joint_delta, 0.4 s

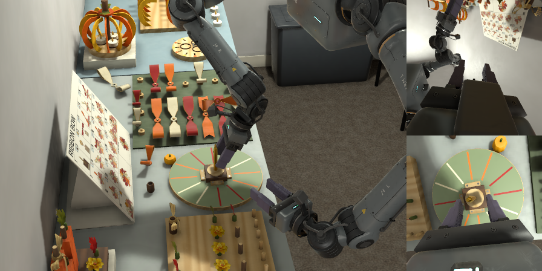R joints 69 -2 -127 101 -75 -49 38, 319 -30 73, 43 -10 -90, -25 -97 -1, 54. L joints 20 74 -88 93 38 60 -123, 326 284 210, 33 -94 4, 95 33 0, 43. Torso joints 734. Base. Camera 838 1339 1255, -26 -76 -60, -94 34 -2

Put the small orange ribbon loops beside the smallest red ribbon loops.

R558600481659506491556500 L500499500499500500500500 B500500500
